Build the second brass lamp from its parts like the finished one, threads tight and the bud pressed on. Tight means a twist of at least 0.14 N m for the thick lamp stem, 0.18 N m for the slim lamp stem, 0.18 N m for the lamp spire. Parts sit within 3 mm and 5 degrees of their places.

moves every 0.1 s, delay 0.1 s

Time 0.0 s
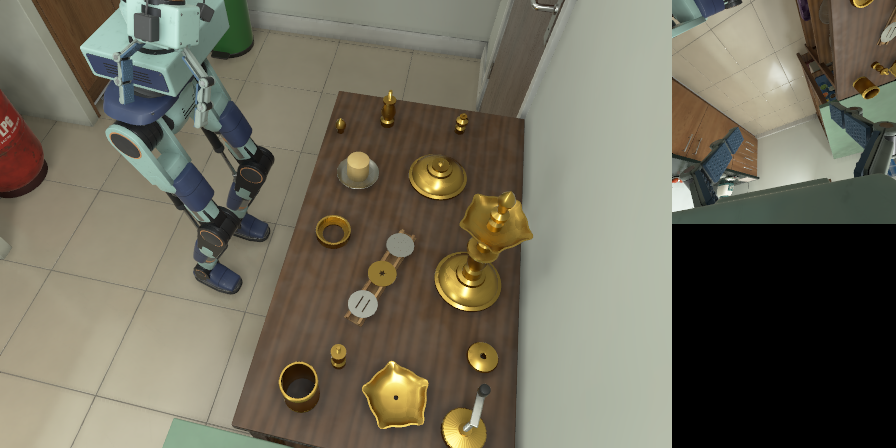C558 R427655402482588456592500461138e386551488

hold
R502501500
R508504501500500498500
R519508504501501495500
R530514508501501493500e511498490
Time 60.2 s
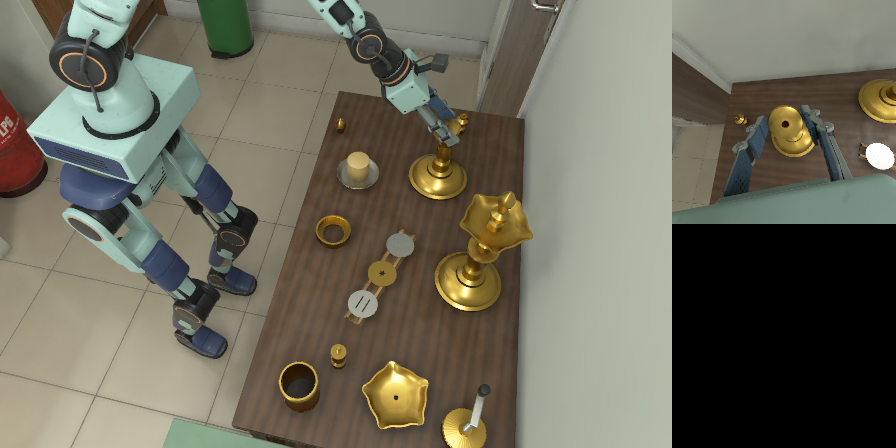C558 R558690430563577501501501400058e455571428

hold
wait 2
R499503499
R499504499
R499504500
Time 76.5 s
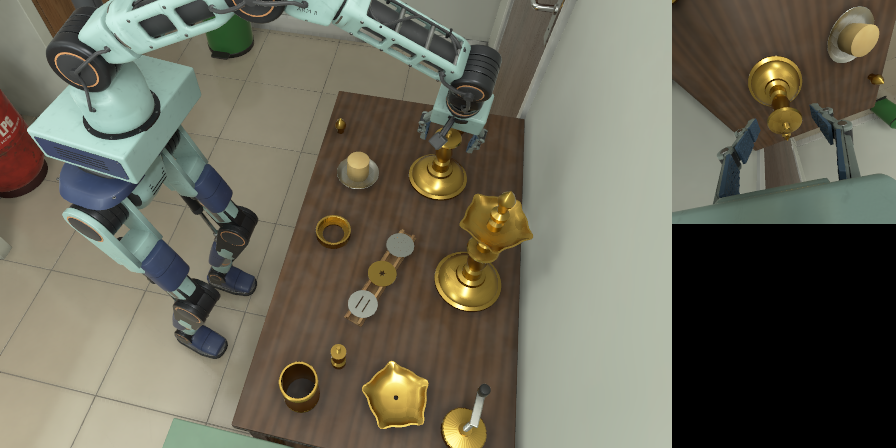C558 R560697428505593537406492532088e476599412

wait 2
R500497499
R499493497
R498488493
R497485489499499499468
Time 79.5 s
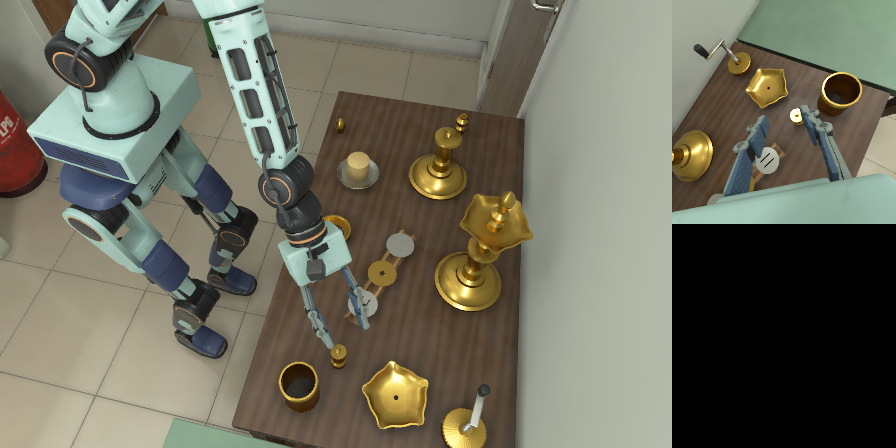C558 R503705324530580449413502451056e459578405

R495501493
hold
R501500500
hold
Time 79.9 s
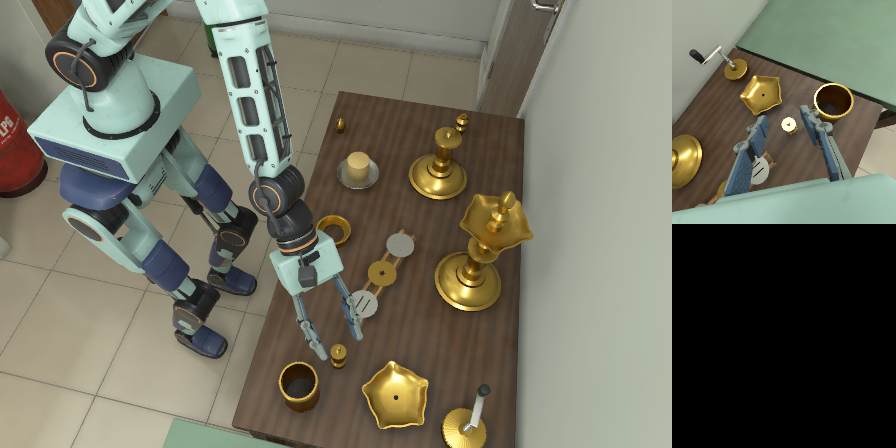C558 R502705321531579447413500450056e460579405

hold
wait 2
R500501501
hold
hold
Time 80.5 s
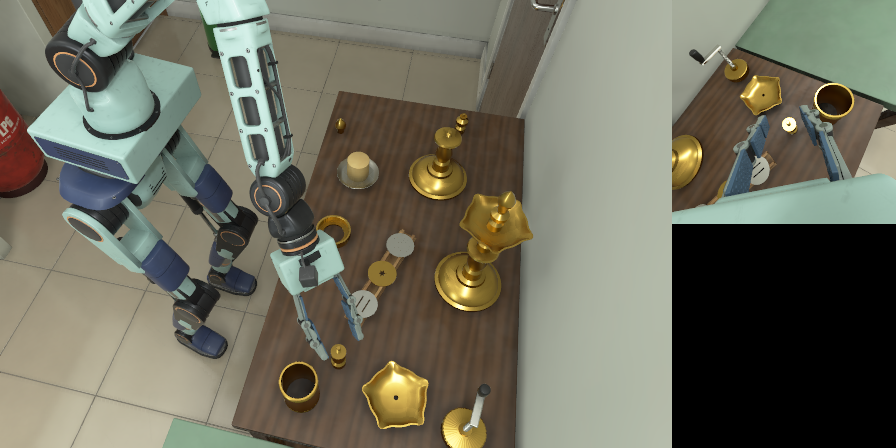C558 R502705321531579447413500450056e460579406

hold
R500505499
R501512499
R501520499
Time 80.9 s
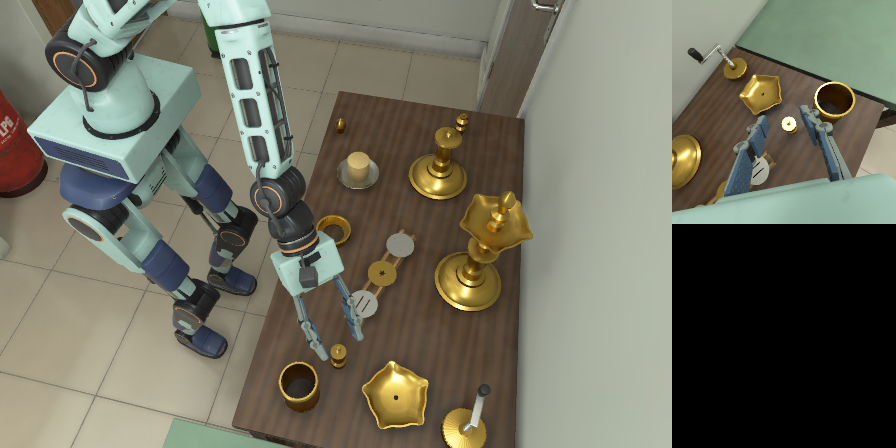C558 R502707321531579447413500450056e462581405

R500525499
R500525498e516521498
R500520498
R500513500
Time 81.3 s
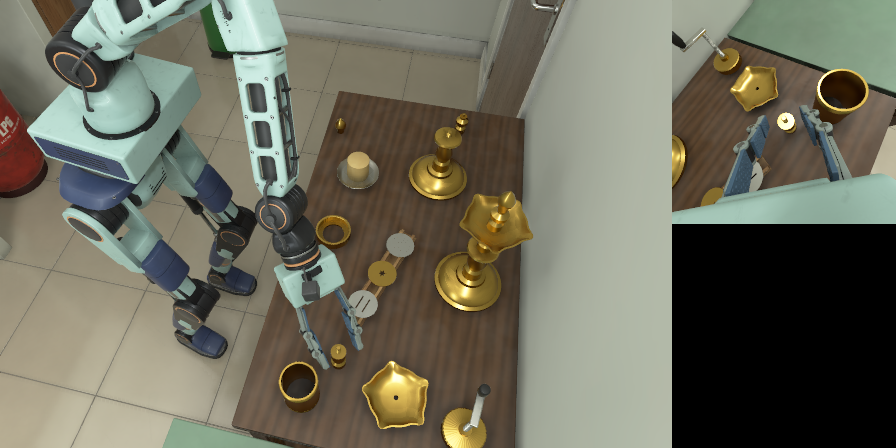C558 R502717320531579447413500450056e467587404

R500507500
hold
R500501500
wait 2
R500500500500500501460
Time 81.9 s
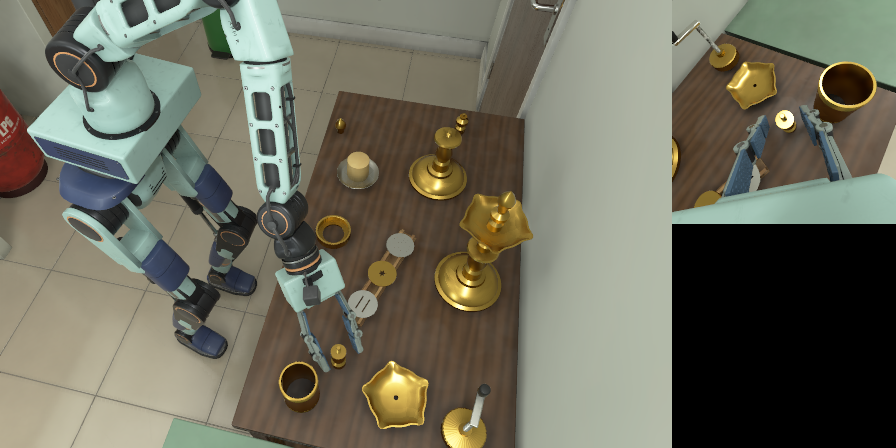C558 R503719320531579446413500450056e469591404

R500500500500500501460
R500500500500500500460
R500500500500500499460
R500500500500500500466
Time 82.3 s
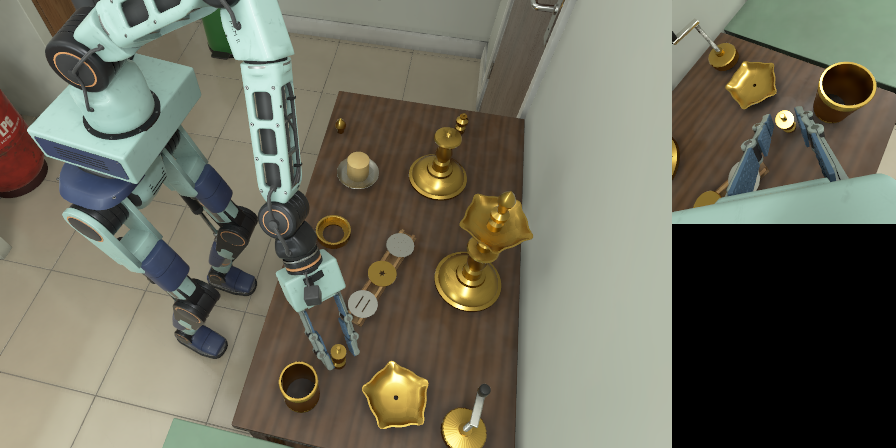C558 R502719320531579446413500450027e469591404

hold
hold
hold
hold
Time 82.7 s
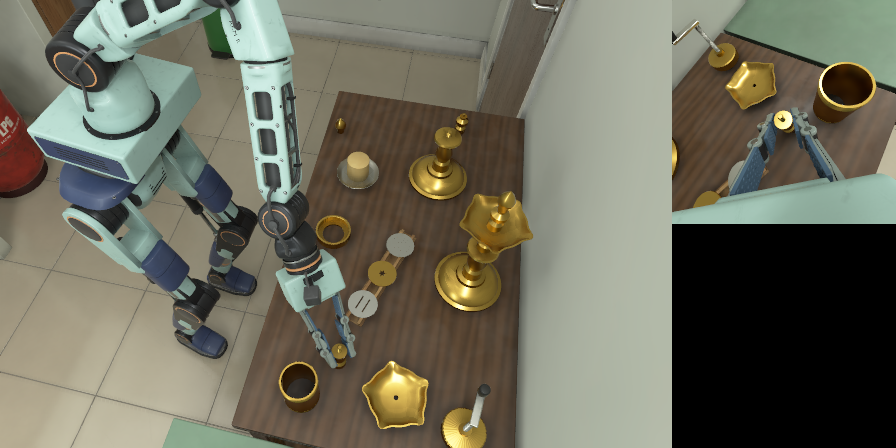C558 R502719320530579446413500450026e469591404

hold
R500496500
R501492501
R502486504500499500500
R505482509501497500500
R509480517501495501500
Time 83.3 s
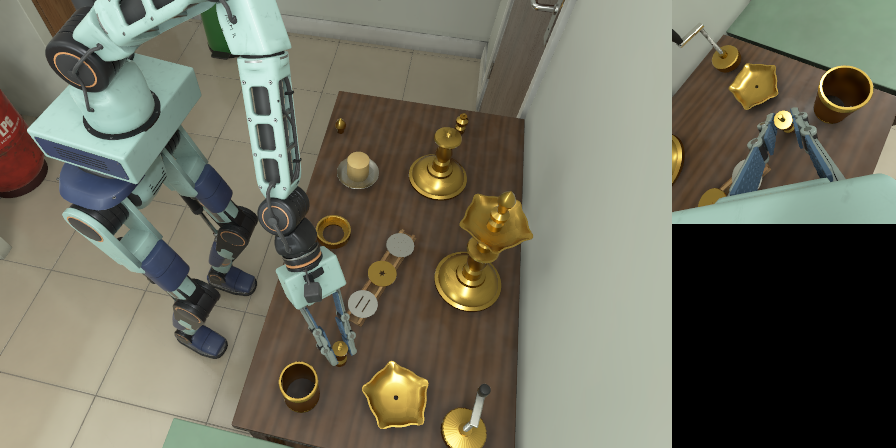C558 R503716321531579447414500450026e467588404

R514478525501493502500
R519480534501491502500
R523482541502489502500
R524484544502489502500
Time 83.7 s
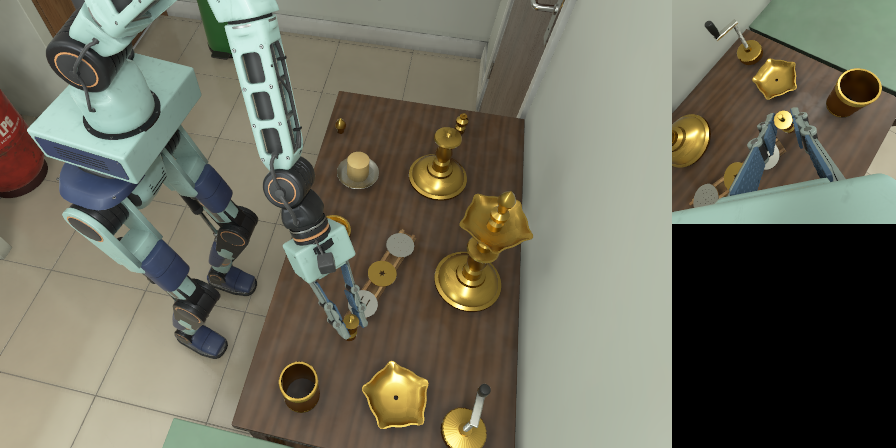C558 R509707332534581452420499441026e461579409

R525485545502488502500
R526485547502487501500
R526485546502487501500
R526484547502486500500
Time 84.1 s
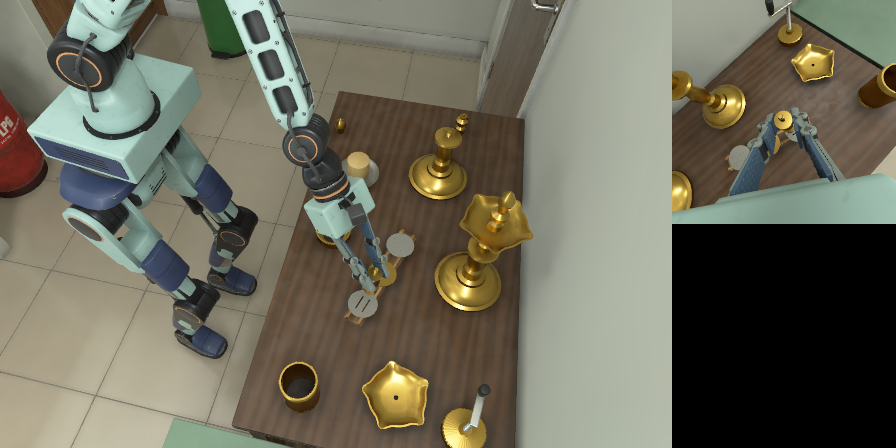C558 R521700355541583462434499425026e454570417

R526484547501486500500
R525485547501487500500
R526485547501487499500
R527484548501486499500
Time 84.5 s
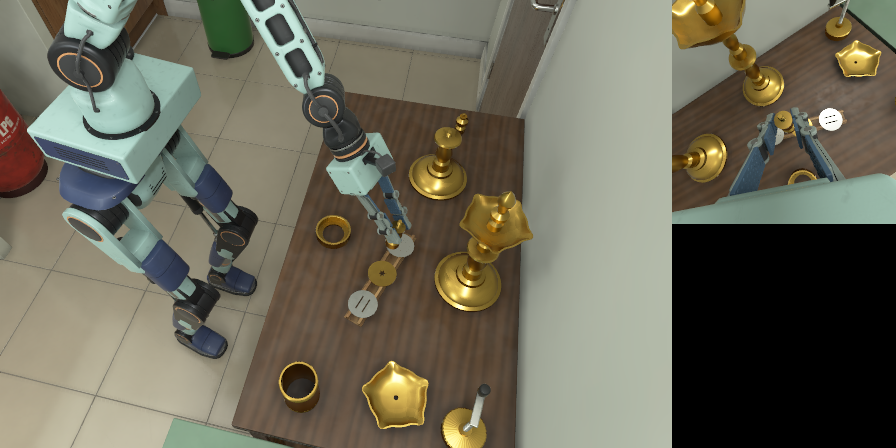C558 R530694373546584471448499415026e450567420

R526484547501486499500
R525485546500487498500
R526485547500487498500
R526485548500487498500
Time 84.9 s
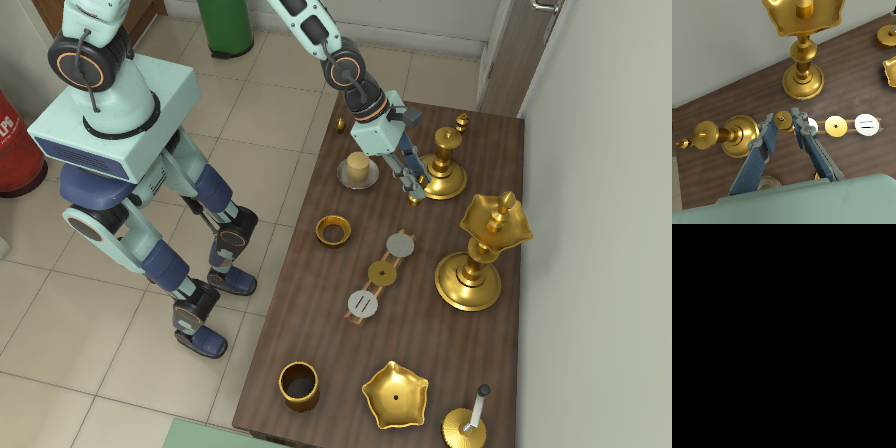C558 R541688394552583482467500406026e447565421

R525484546500487497500
R525484546500487496500
R523486543499488497500
R520488536499490497500
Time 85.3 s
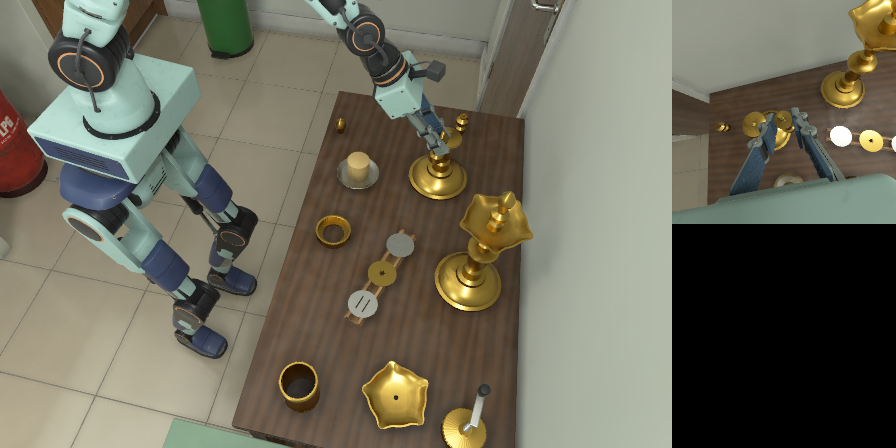C558 R552681415558581492486501401026e447565423

R516490529500492497500
R510493520500495498500
R507495513500496498500
R503497506
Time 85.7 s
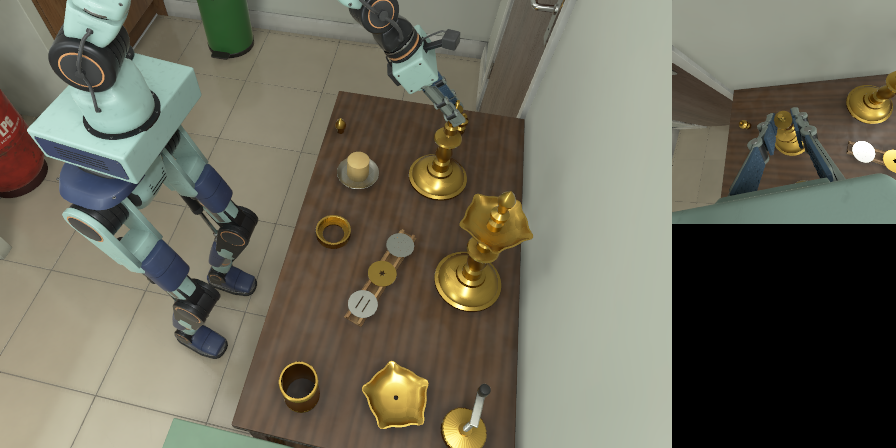C558 R559677428561579499498500400026e449566425

hold
R500499500
hold
hold
R498501501
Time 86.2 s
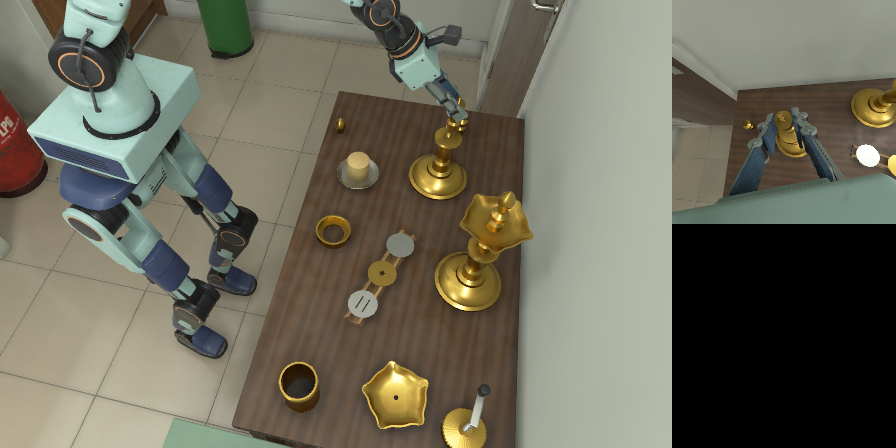C558 R560677430562579500500500400026e449566424

R496503501
R497504501
R499505500
R500506500
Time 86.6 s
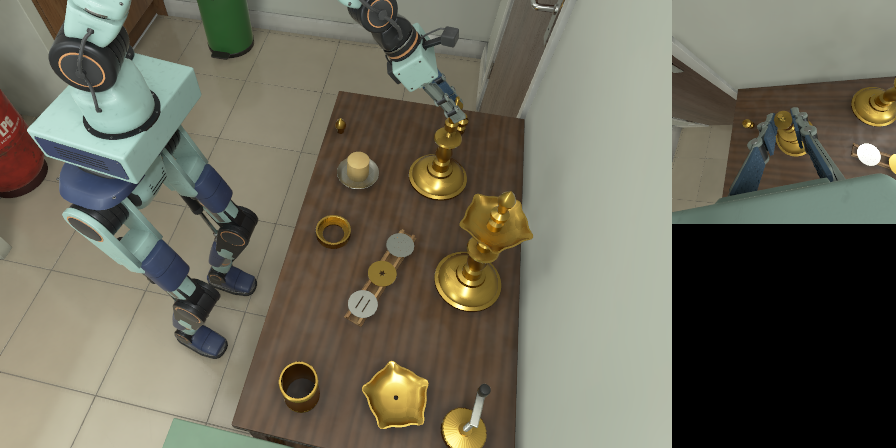C558 R559678430562578500500500400026e449566425

R499505501
R499505501
R500505500
R500505499
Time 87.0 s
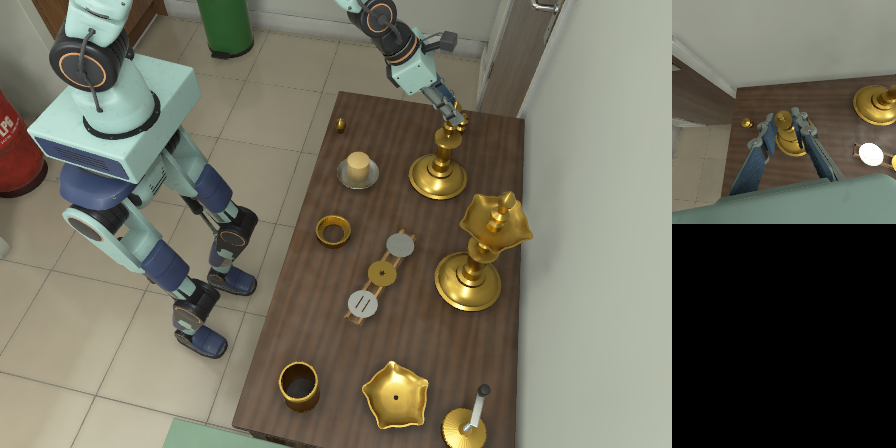C558 R559681431562579500500500400026e451568427

R499505500
R499504500
R500504501
hold
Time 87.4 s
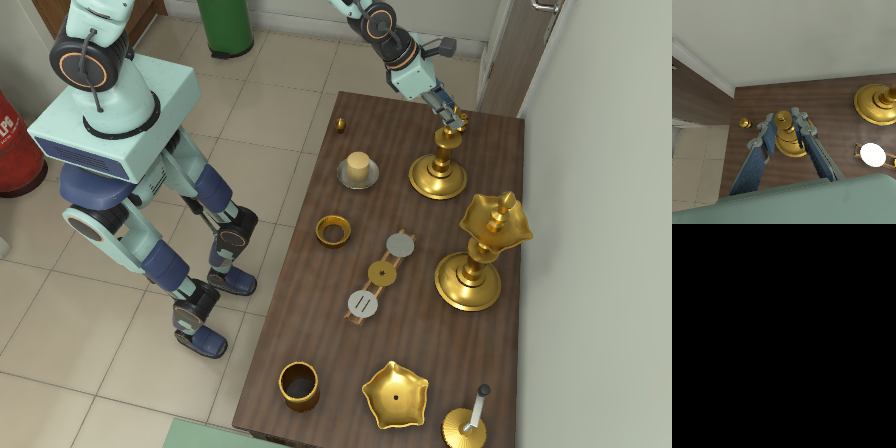C558 R560683430562578500500501400026e452568427

R500500500500500500500
R499500501
hold
hold
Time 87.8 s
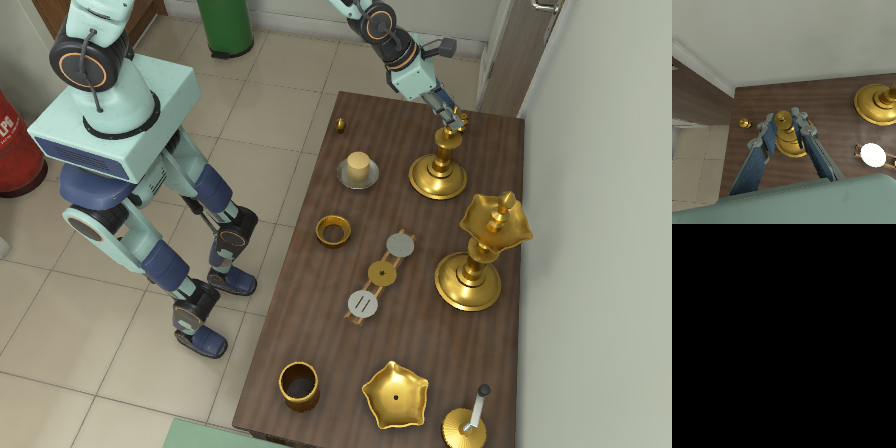C558 R560683430562578500500500400026e452568427

hold
hold
R500500501500500501516
R499500502
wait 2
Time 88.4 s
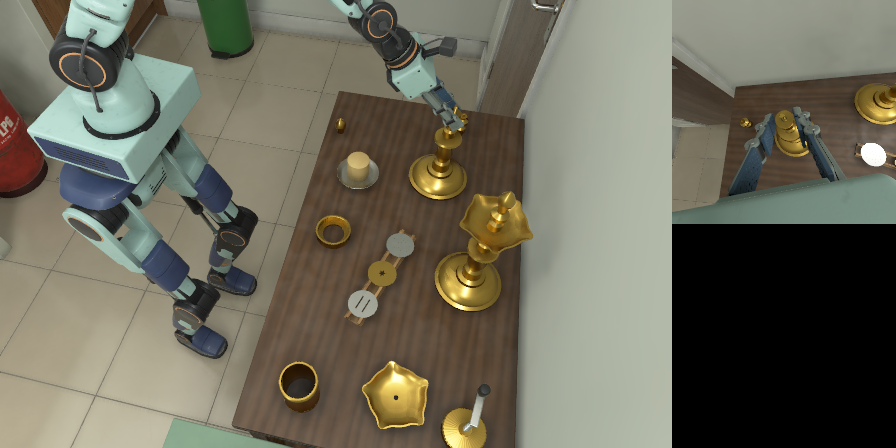C558 R559683431562579500500500400038e452568427

hold
R501500500497496503500
R501500500494492506500
R502501498489484512500
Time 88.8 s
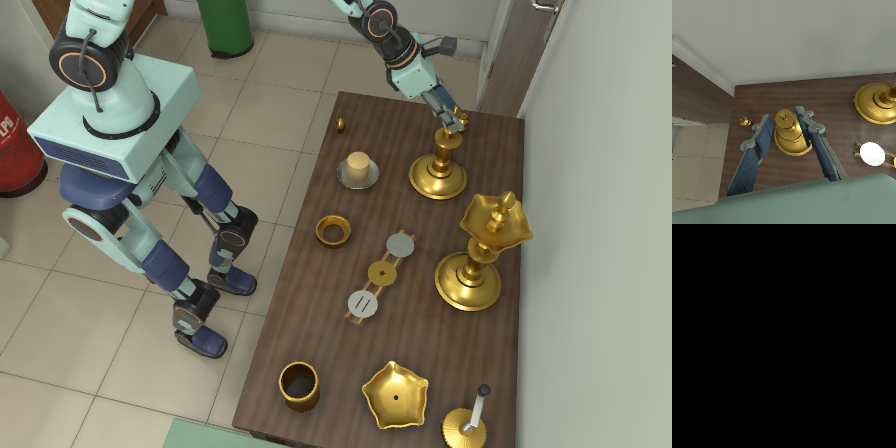C558 R559683431560580500502499400042e452568426

R503500499486475518500
R504498498485469522500
R503499499486465524500
R503500500490463524500
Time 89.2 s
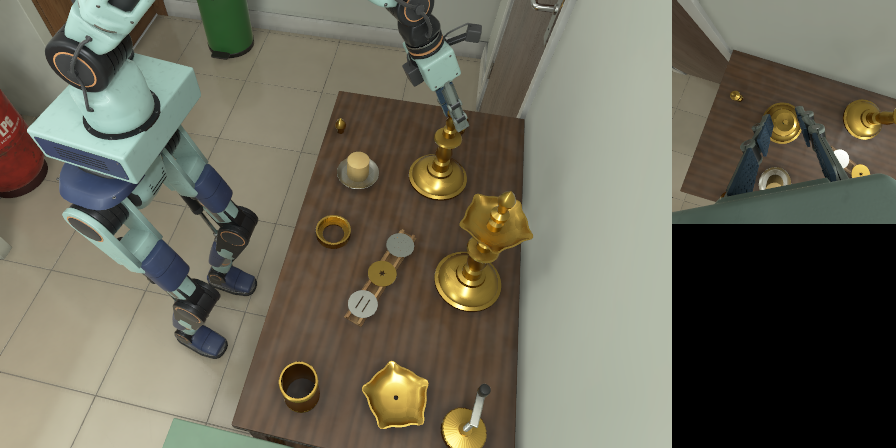C558 R561682430534594500545483412042e462580410

R502501500494465523500
R501501500496471519500
R501502501498481512477
R500501500499492506500
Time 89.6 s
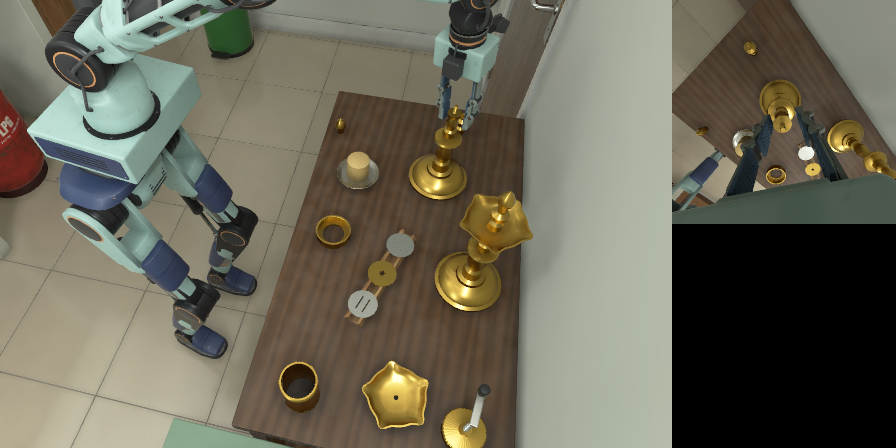C558 R562682431506600501581496442042e473595411

R500500500500502502500
R501500500500519500500
R503500499500537499500
R502500499500546499500
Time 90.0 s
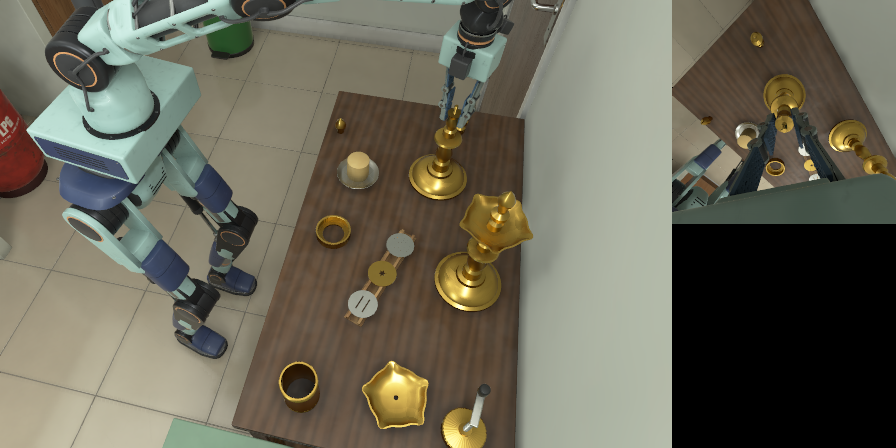C558 R561682431499600500574501432026e476599414

R502500499500549500500
R502500500500550500500
R502500500500550500500
R502500500500550500500
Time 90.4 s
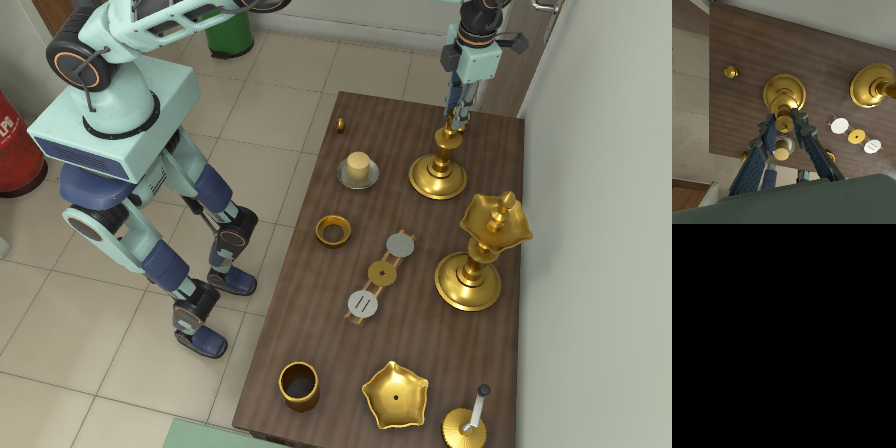C558 R561682431500600500518500402026e476598416

R502500501501550500500
R502500501501550500500
R502500501501550499500
R502500502500550499500
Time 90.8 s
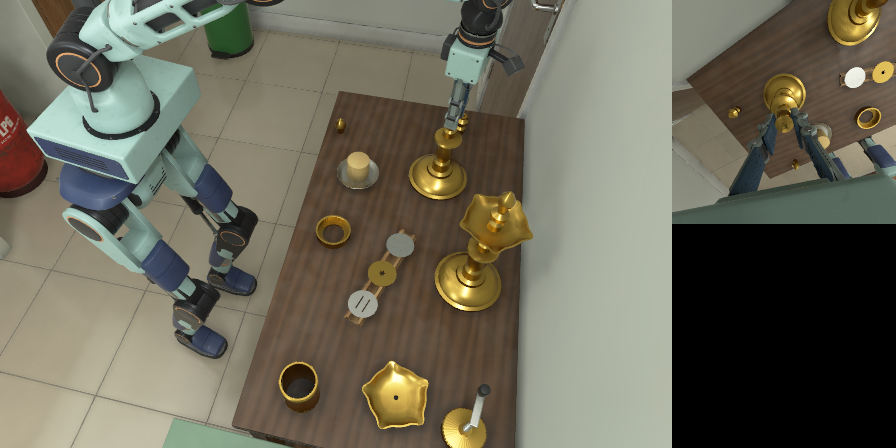C558 R561682430499600500446499416026e476598420

R502500502500550499500
R502500502501549499500
R503500503501550499500
R503500503500551499500
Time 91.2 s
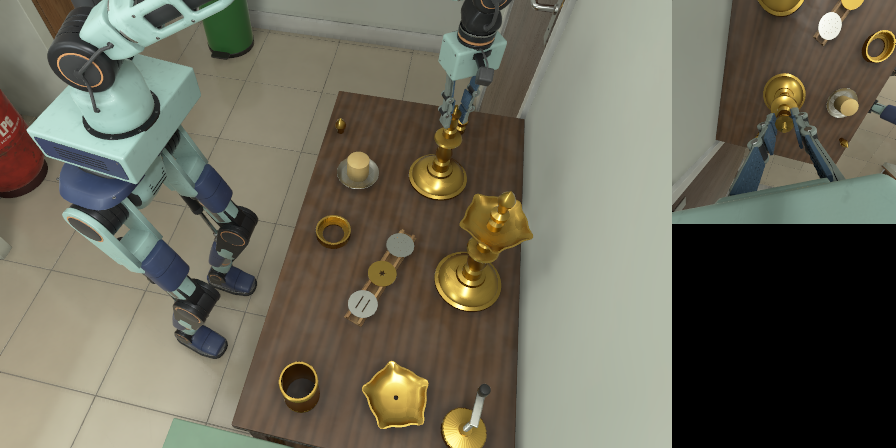C558 R561682430499600500401499484026e475596424

R503500503500550499500
R504501503500550499500e501501505
R504501503500550499500e501501505
R504501502501549499500
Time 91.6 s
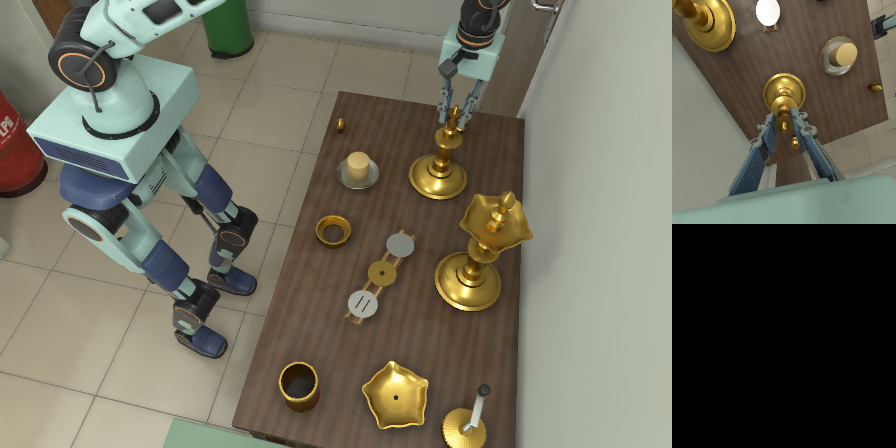C558 R561682430499600499417500556026e475596427

R504501503501549499500
R504501503500536499500
R504501502500516499500
R505501502501504499500
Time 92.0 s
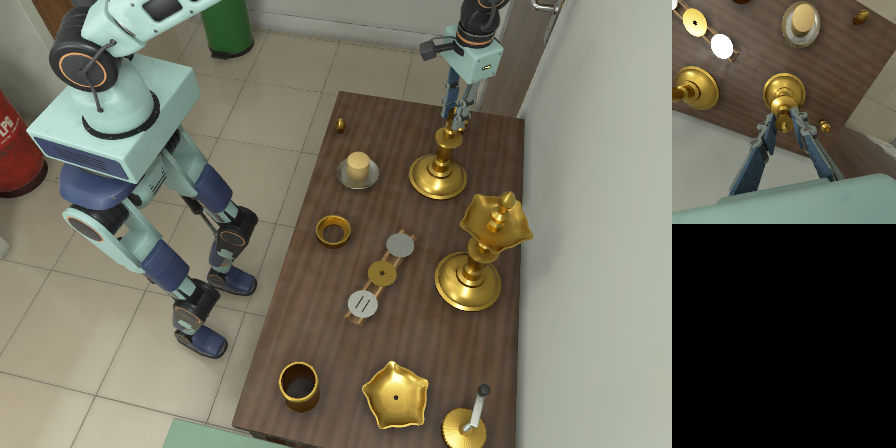C558 R560682430499600499459500591026e475596429

hold
R501501500500500500500
hold
hold
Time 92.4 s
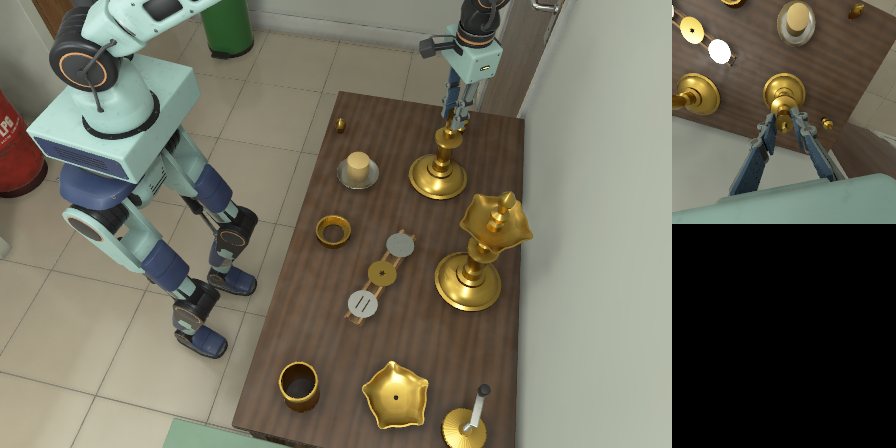C558 R560682430499600499462500592026e475596429

hold
hold
R500500500500500500500
hold
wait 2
